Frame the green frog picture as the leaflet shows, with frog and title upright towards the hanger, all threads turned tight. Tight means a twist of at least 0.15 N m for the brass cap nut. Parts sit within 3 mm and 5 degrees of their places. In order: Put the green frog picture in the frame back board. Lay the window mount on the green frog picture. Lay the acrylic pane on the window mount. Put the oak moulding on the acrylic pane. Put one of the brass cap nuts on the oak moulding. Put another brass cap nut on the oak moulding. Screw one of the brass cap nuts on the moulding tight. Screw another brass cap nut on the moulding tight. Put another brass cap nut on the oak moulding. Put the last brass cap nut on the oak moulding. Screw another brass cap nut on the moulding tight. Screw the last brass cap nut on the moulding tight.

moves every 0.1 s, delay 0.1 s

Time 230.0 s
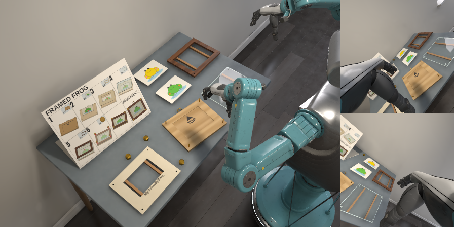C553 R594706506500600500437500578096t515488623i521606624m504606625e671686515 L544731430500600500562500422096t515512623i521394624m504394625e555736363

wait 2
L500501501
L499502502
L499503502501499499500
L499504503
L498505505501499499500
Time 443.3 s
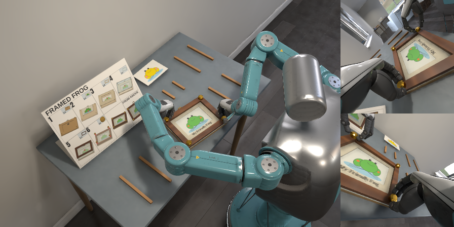C553 R561796464500600500465500594023t513527624i524565625m506566625e597722502 L494796464500600500436500423023t516473624i524436625m507435625e505745383

R500496500 L500496500t499504500
R500497501500496499500m500503500 L499497500500496500500
R500499501500485499500t501498500 L500498500500486500500e498493486
R500500500500474500500t501499500 L500500500500474501500
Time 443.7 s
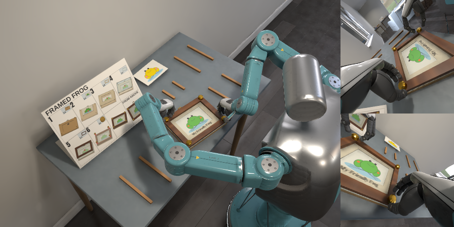C553 R561794464500600500459500591033t514523624i524571625m506571625e599721504 L494795464500600500441500419033t516477624i524429625m507429625e504744380

R501499500500466500500 L500500499500465501500
R501500500500461500500 L500500500500461500500m500499501
R500500500499460500500e529497527 L500499501501460499500e500480482
R500500500499461500500 L500499500501461499500
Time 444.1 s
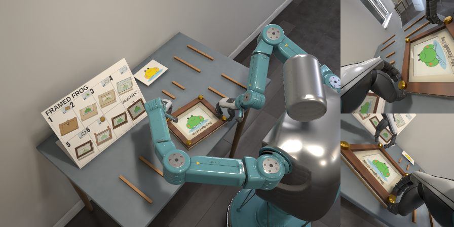C553 R561794464501600501419500558034t515522624i524571625m506571625e609719514 L494794464499600499490499401034t515478624i524429625m507429625e504737370

R500500500500462500500 L501500499500462500500
R500500500500462500500e531500521 L500500500500461500500e500496502
R500500501499461500500 L500500501501460500500
R500500501499460499500 L499500501501459500500
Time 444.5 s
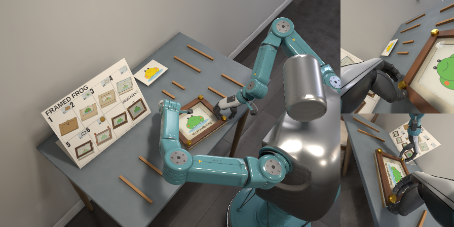C553 R561794464501600501400501496034t515522624i524571625m506571625e622719523 L494795463500600500552500415034t515478624i524429625m507428626e504734370

R500500501500462500500e518490506 L499499501500461500500
R500500500500465500500e509479496 L500499500500465500500
R500500500499469500500 L500500500500468500500
R498499501499472500500 L499501500500471500500
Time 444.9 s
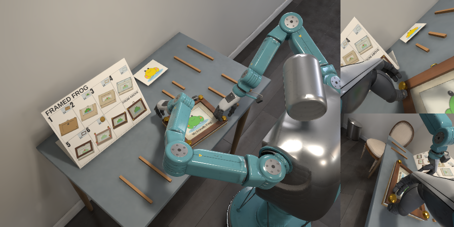C553 R561795464501600501413501450034t515522624i524571625m506571625e626713523 L494794463501600500586500448034t515478624i524429625m507428626e505733380

R498500501500477501500 L500501501500476501500
R500503499500487500500 L501503500500487501500
R501505499500495500500 L500505500499496500500
R500504500500499500500 L499505499
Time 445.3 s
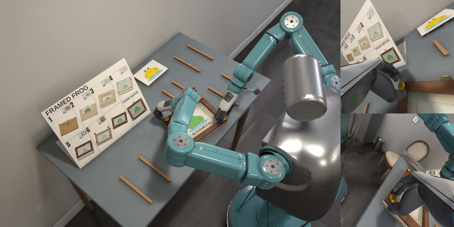C553 R561795464500600501429500429034t515522624i524571625m506571625e626716524 L494795464500600500597500474034t515478624i524429625m507428626e506734386

R500503501t500504500i500496500m500496500 L500503500t500497500i500504500m500505500
R500502500t500509500i500491500m500491500 Lt500491500i500510500m500510500
Rt500512500i500488500m500488500 Lt500489500i500512500m500512499
Rt500504499i499498499m500498499 Lt500490500i500506500m500506499
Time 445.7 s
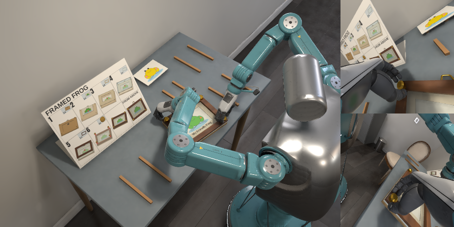C553 R561796464500600500429500429022t515528624i524565625m506565625e626717524 L494796464500600500597500474022t516473624i524436626m507435626e506734386

Rt501512496i498496498m500496497 Lt500499499i499501499m500501499
Rt502521492i498492496m500492495 Lt501489497i498505498m499505498
Rt503524491i498489496m500489495 Lt502480493i498510497m499510496
Ri499488497 Lt502475491i498512496m499512495
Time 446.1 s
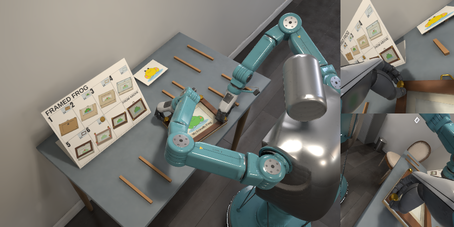C553 R561797464500600501429501429017t515531623i524563625m506563624e626717524 L494796464500600500597500474018t516471624i524439625m506438625e506734386

hold
Rt502522492 Lt502474491i498513496m500512495
hold
Li498512496
hold
R500499500500502500500 L500500500501503500500e500496498
R500499500500510500500e500490496 L500500500500511500500
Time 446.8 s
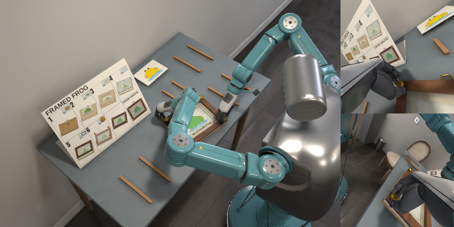C553 R561797464500600501429501430016t515532624i525563625m507563624e626716524 L494797464500600500596500473015t516470624i524440625m506440625e506733385

R500500500500518500500e501493498 L500499500500518500500
R500500500500520500500 L500499500500520499500t500475491
R500499500500521500500 L500499500500521499500
R500499501500522500500t505522492i497491496m499489496 L500499500500521500500
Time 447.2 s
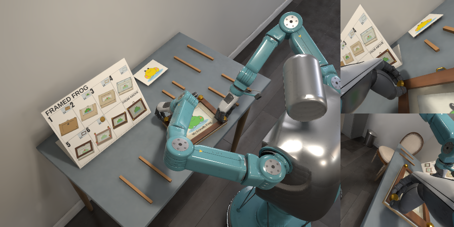C553 R561797464501600500414501449016t513532623i525561625m507564624e626716524 L494797463500600500587500451015t518470625i524440625m506440625e505733379

R499499501500522500500t507521493 L500499500500521500500t498476491m500510496
R499499501500521501500t507522492 L500499500500521500500
R499499500500519501500t508523492 L501499500500519499500
R499498500500515500500 L501499500500514499500
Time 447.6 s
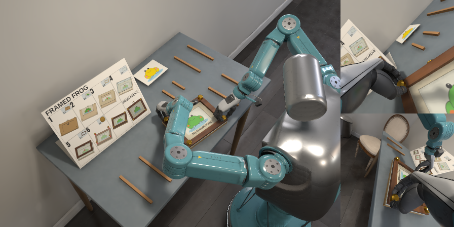C553 R561797464500600500402500481016t512531624i523560624m507564624e624721525 L494797464500600500565500424015t519470624i524439626m506440625e504734373

R500498500500510500500 L501499500500510499500t495476491
R500500500500500500500 L500500500500500500500
hold
hold
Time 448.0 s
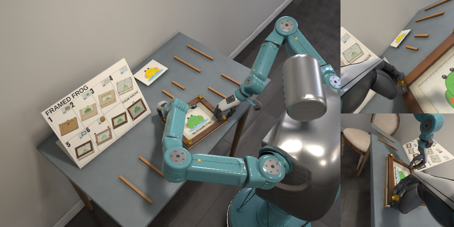C553 R561797464500600500401500486016t513532624i523560624m507564625e623722525 L494797464499600500562500422015t519470624i524439626m506440625e504735372

hold
Lt494476491m500509496
Rt509523491m498488495
L500500500500506499500
L500500500500514500500t493477491
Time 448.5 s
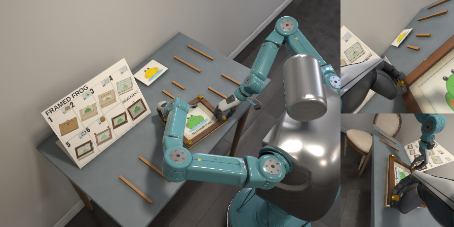C553 R561797464500600500401500485015t514532624i523561624m505564624e623722525 L494797464499600500557500418015t519470624i524439626m506440625e504735372

R500499500 L500500500500520500500
L500500500500521499500
L501499500499521499500t492476490
L501499500499522500500
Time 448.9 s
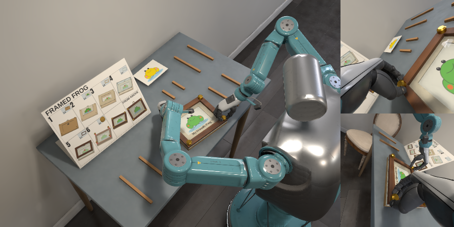C553 R561797464500600500401500485015t514532623i523561624m505563624e623722525 L494797464500600500530500405015t517470624i524440626m506440625e504736369

L501500499500522500500
L500500499500521500500
L500499499500521500500
L500499499499522500500e500505506
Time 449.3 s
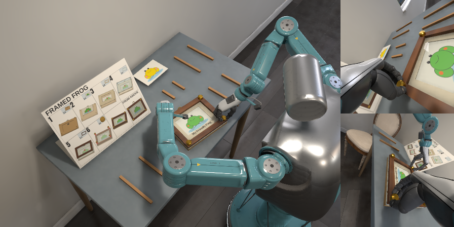C553 R561797464500600500401500485015t515532623i524562624m505563624e623722525 L494797464500600500504500400015t518470624i524439626m506440625e503739369

L500500500499519500500
R500500500500500500500 L500500500500498500500
hold
Lt504478493i497514495m499509496
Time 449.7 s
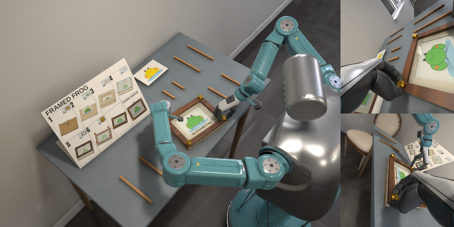C553 R561797464500600500401500485015t515532623i524561624m505563624e623722525 L494797464500600501498501400013t507467622i525439626m507440625e504739369

hold
Lt511483495i497515494m499510495
Rt505522491m501490496 L500500500500500500500t513485495
hold
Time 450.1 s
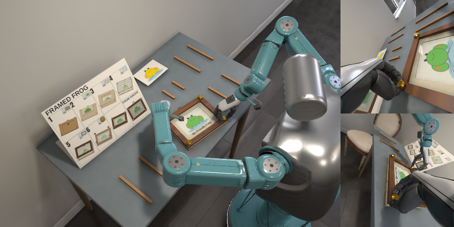C553 R561797464500600500401500485015t515532623i524561624m505563624e623722525 L493797464500600501498501400007t504464621i525440625m506443624e504739370

Lt514484495m500508496
hold
Rt505521492 Lm499507497
R500499500500496500500t502510497i499496499m500495498 L503499499500496500500t507492499i498507498m499503499
R500499500500490500500t500499500i500501500m500500501 L504499499500489500500t499500500i500499500m499500500
R500499500500486500500m500501500 L504499499500486500500t500501500m500499500
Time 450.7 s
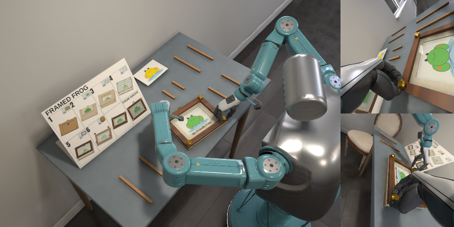C553 R561797464500600500402500480016t515531624i524562624m505563624e625721525 L493796464500600501502501400009t505465622i525439626m506442624e504738369

R501499500500486500500t500499500i500502500m500502500 L503499499499486500500t501501500i500498500m501499500
R501498500500490500500t500499500i500502500m500502500 L502499499499489500500t502502500i500498500m501499499
R500497500t500498500i500503500m500503500 L502498499t502503500i500497500m500498499
R500496500500499500500t500493500i500507500m500506500 L502496499500498500500t507511501i499491499m500490499
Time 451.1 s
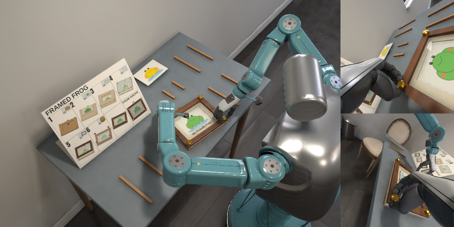C553 R561796464499600500407500464021t515529624i524565625m505566625e626719525 L494796464500600500519500402014t503467622i525437626m507438625e504736369

R499494501m501505500 L503495499t511513502i499492500m500489500
R499495501500507499500i500503501 L502496499500501500500t509508502
R500498501500519499500i500501501e493500496 L500498500500502500500m500498500
R500500500500526500500 L500499500500502500500t502499501m500501501
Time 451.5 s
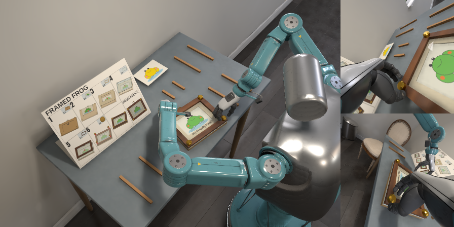C553 R561794465501600500403501476033t515523624i524571625m506571625e625718525 L495794463500600500518500402035t514478624i524429626m506428625e504736368

R499500500500528500500t500500501 L500500500500503500500
R500502500500521500500 L500502500
R500505499 L500505500
R500505499 L500505500
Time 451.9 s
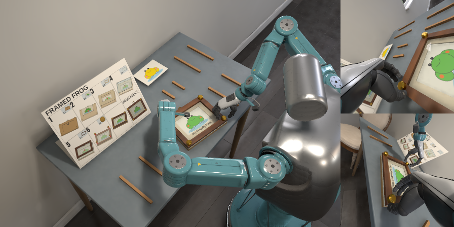C553 R561795465500600500400500505034t515522625i524571626m506571625e620721523 L495795463500600500516500401034t515477624i524428626m506429626e504736368

R500504500t500502500i500499500 L500504500t500499500i499502500m500501500
Rt500507500i500493500m500495501 L500503500t500494500i499507500m500507500
R500501500t500512500i500488500m500489501 Lt500488500i500512500m500512500
Rt500508500i500491500m500488500 Lt501496499i500503499m500502499
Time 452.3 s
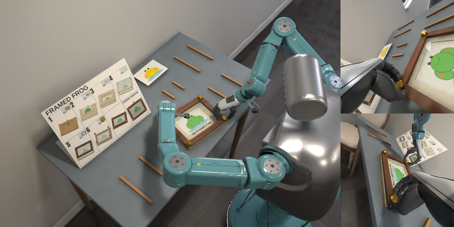C553 R561796465500600500400500505022t515528625i524565626m506566626e620721523 L495796463500600500516500401022t515472625i524435626m506435626e504737368

Rt500500499i500493499m500494499 Lt501487496i499506498m500506497
Rt501509497i499495498 Lt502479492i498509496m499510494
Rt502521493i498490496m500493496 Lt502476491i498512496m499513495
Rt503530489i497486495m499489494 Lt502476491
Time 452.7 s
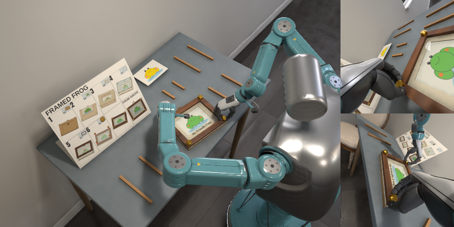C553 R561797465500600500400500505016t514531624i524562625m506561625e620722523 L495797463500600500516500401016t515468623i523438624m506437625e504737368

Rt504532487i497484494m499487494 Lt502480493i499509497m500511496
Ri497483494 Lt502482494i499508498m500509497
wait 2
Rt505530488i496484495
Rt505528489i496485495m500489495
Rt504527489i497486495m500490495
Rt505526490i497487495 L500498500
Rt504524491m500491496
Ri497488496
Rt504523492m500492496
hold
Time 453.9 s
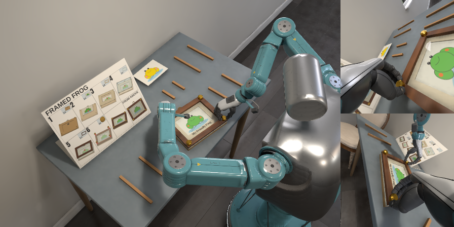C553 R561797465500600500400500505016t514531624i524562626m507561625e620722523 L495797463500600500516500401016t515468624i523438625m506436625e504737368

R500499500500504500500 L500498500500504500500
R500499500500516500500e488498492 L500498500500516500500
R500499500501528499500 L501498500499527500500
R500499500501533499500t506524491m499491496 L501498500500533500500
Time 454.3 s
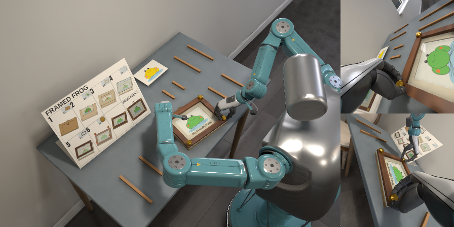C553 R561797465500600500404500527016t512531624i524561625m507562625e615722520 L494797463500600499494499400016t518468624i523437625m506437625e504739370

R500499500500531500500t507522492i498489496m499491496e475500480 L501498500500531500500t497481493i499511496m500509496
R501499500500519500500t509524491i498489496m499490496 L501498501500519500500t496479492i498512496m500511495
Rt512524491 L502498500500507500500t493482493i498510496m500510495
R500499500t513525491m499489495 Lt493479492i498511496m500511495
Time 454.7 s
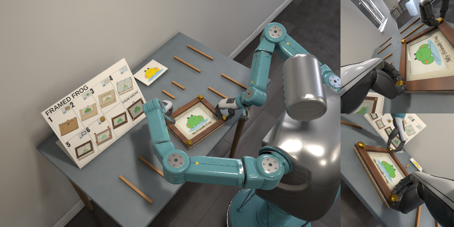C553 R561797465500600500415500553015t509531624i524560625m507562625e608722515 L495796463500600500466500406014t520467624i523438625m505437625e504743374

Lt494476490i498512495m500512494
R500499500501499500500t510518495i498493498m499492497 L500499500500499500500t496482493i499509497m501509496
R500499500500493500500t503505499i499498499m500498499 L500498500500493500500t498495498i500503499m501503499
R500499500500487500500t500499500i500501500m500501500 L500498499500488500500t500501500i500499500m500499500e499491492
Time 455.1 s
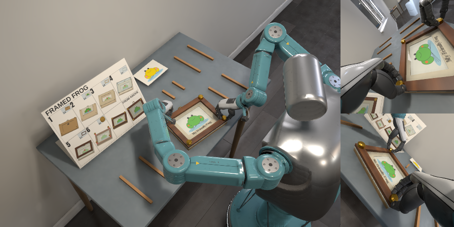C553 R561797465500600500413500549016t509530624i524560625m506562625e609722515 L495796463500600500470500405015t521467623i524438625m505437625e504743373

R500498501500486500500t500499500i500501500m500502500 L501498499500486500500t500502500i499498500m500499500
R500498500500488500500t500499500i500502500m500502500 L500497500500487500500t500502500i499498500m500498500
R500498500500493500500t500499500i500502500m500503500 L500497499t500502500i500498500m500498499
R500497500500497499500t501495499i500507499m500506500 L500498499500498500500t499506500i500494500m500495499
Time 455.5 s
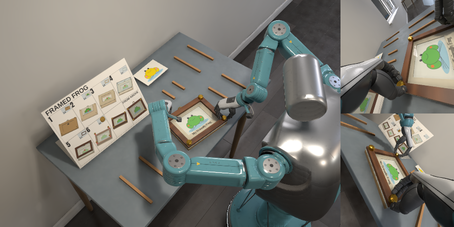C553 R561796465500600500406500534021t509528624i524563625m506565625e613722519 L495795463500600500487500401020t520470624i523435625m505434625e504739370

R500496500t504492500i500508500m500507500 L498497500t497507501m501494500
R501496501500501500500t504495500 L498496502500497500500t496506500i500495500m501496500
R501497501500505500500t504498500 L499497502500489500500t496503500
R500499500500510500500 L499499500500479501500
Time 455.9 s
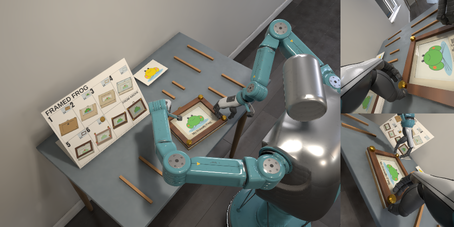C553 R561794465500600500407500538034t514522624i524571625m506571625e614721518 L494794464500600499499499400033t516477624i523429625m506428625e504738370

R500500499500514500500e488496489 L499500499500469501500
R500500499500516500500 L500500500500464500500
R500500500501517500500 L501500501501462500500
R500501500501517500500 L500500500501461500500
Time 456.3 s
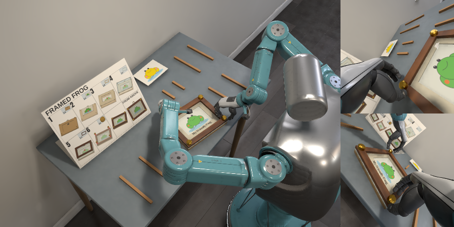C553 R561794465500600500417500556035t514522624i524571625m506572625e608720514 L494794464500600499543499410033t516477624i523429625m506428625e504732370

R500500500500517500500 L500499500500461500500e502492518
R500499500500516500500 L500499501500462500500
R500500500500514500500 L500500501500467500500
R500501500500511500500 L500501500500475500500
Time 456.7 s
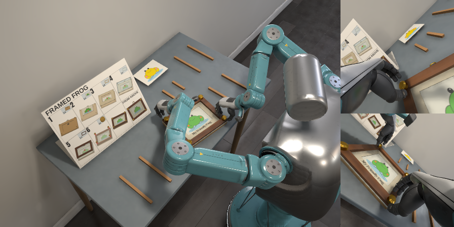C553 R561794465500600500435500576035t514522624i524571625m506572625e603721509 L494794464500600500586500449033t516477624i523429625m506428625e505730379

R500503500 L500503500500486500500
R500505500 L500505500
R500505500 L500505500
R500503500t501503500i500497500m500497500 L500503500t499498500i500502500m500502500
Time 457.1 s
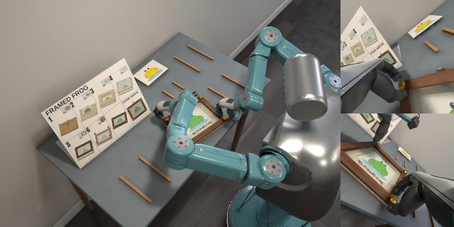C553 R561796465500600500437500577035t514522624i524571625m506572625e602723509 L494796464500600500590499456033t516477624i523429625m506428625e506731382

R500502500t501509500i500491500m500491500 Lt499492500i500508500m500508500
Rt500511500i500488500m500488500 Lt500489500i500511500m500511500
Rt500510500i500494500m500495500 Lt500493500i500508500m500508500
R500500500500501500500t500498500i499497500m500495500 Lt501495498i500500499m500500499
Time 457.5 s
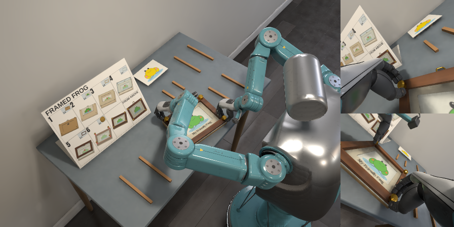C553 R561796465500600500437500577019t515529625i525563626m506562626e602723509 L494796464500600500590500456019t515471625i524437626m506438625e506731382

Rt501506498i499495498m500497498 Lt502484494i499504497m500503497
R500500500500500500500t502518494i498489496m499491496 Lt503473489i498510496m500509495
Rt503530488i497485494m499488493 L499500500
Rt503530488i497485494m499487494 Lt503473490i498513496m499510496
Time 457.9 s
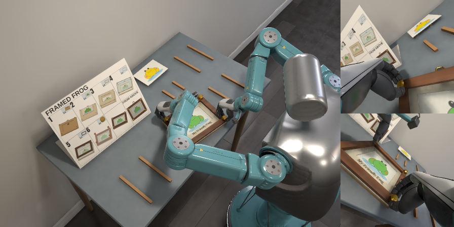C553 R561797465500600500437500578015t515531624i524561625m506560625e602723509 L494796464501600500590499456016t515469623i523437624m506438624e506731382

Ri497484494 Lm499511496
hold
Rm500487494
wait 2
R499499500500514500500 L499500500500514500500
R499499500500528500500e485504483 L499501500500528500500e497499479
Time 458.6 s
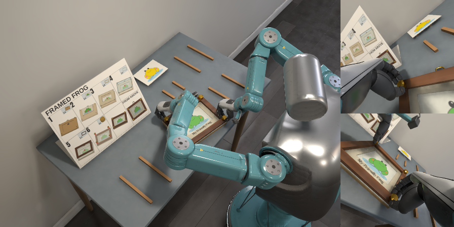C553 R561797465500600500444499583015t514531624i524561625m507561625e600724507 L494796464500600499586499449016t516468623i523437624m505439624e505732380

R500499499500534499500 L499501500501534500500
R500499500500532499500e487501482 L499500501500532500500
R500499501500520500500t510527489i497487495 L500500501500521500500t496474489i498515495m501508496
Rt513526490
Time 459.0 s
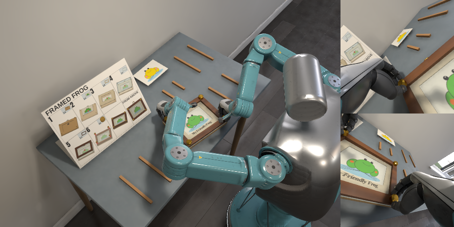C553 R560797465500600501482499598014t507532623i524559625m507562625e595725500 L494796463500600500558500419012t518467623i523435625m505444622e504732372

Rt514525491i497489496 L501502501t498476490i498517494m500502499
Rt515525491 Lt501486495i498519494m500503499
Rm498486494 L500500500500500500500t502493498i499516495m500501500
Rt515525491 Lt502497500i499513496m501498501
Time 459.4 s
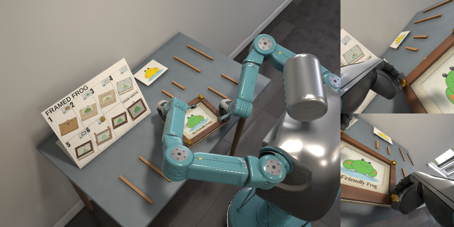C553 R561797465500600501482500598014t508531623i524559625m507562625e595725500 L493795463500600500557500418004t513460621i523437625m506444623e504731372

Lt501501501i499508498m501496501
Lt501504502i500502500
R500499500t515525491 Lm500497501
L500500500500500500500t502503501
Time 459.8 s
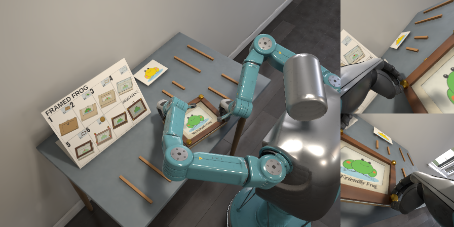C553 R561797465500600501482500598015t509531623i524559625m506561625e595725500 L493794464500600500557500418009t513464623i523439625m507441624e504731372

Rt516526490
Lt501499500i500503499m500501500
hold
R499499500500500500500t512520494i498491497m499490496 L501501500500499500500
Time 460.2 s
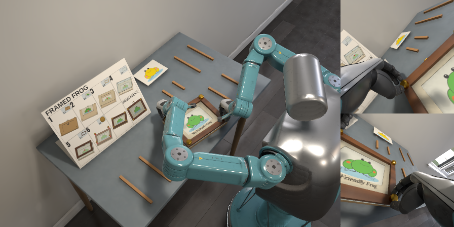C553 R561797465500600501482500598015t511530624i524560625m506561625e595725500 L493794464499600500557501418009t514465623i524440624m506441624e504731371

R499499500500494500500t504507499i499497499m500497499 L502504500500494500500t501500500i500501500m500499500
R499499500500488500500t499500500i500501500m500501500 L503506500500488499500t500501500i500499500
R499499500499486500500t500499500i500501500m500502500 L502505500499485499500t500502500i500498500m500498500
R499498500500487500500t500499500i500501500m500502500 L502505500499487500500t501503500i500497500m500497500
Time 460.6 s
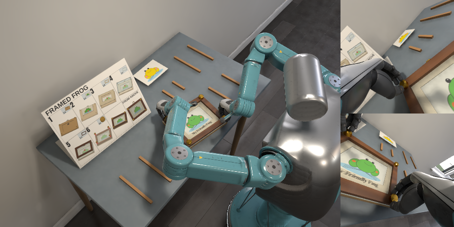C553 R561796465500600500465500594020t510528624i524562626m506563626e597724502 L494795464500600500571500429011t512465623i524439624m506439624e504732374

R500498500500492500500t500498500i500502500m500502500 L501503500499492500500t502504500i500497500m500496500
R500498500t501496500i500506500m500505500 L501501499t502508501i500493501m500494501
R500498500t503493500i500508500m500507500 L500500499500499500500t503511501i500490501m500492501
Rt504495500i500507500 L499500500i500490501
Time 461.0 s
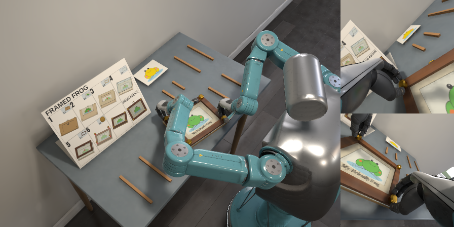C553 R561795465500600500461500592031t512523624i524569626m506569626e598723503 L494795464500600500574500433029t515475624i524430625m506432625e505732375

Rt503498500 Lt501505501i500496501
Rm501502500 Li500501500m500498500
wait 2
R500501500t501500500
hold
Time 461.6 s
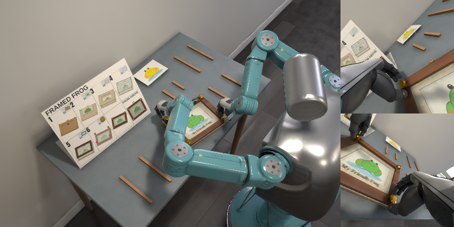C553 R561795465500600500461500592035t514522624i524571626m507572626e598723503 L494795464500600500574500433034t515478625i524429625m507429625e505732375

hold
hold
R501497499 L500496500
R501492499 L500492500
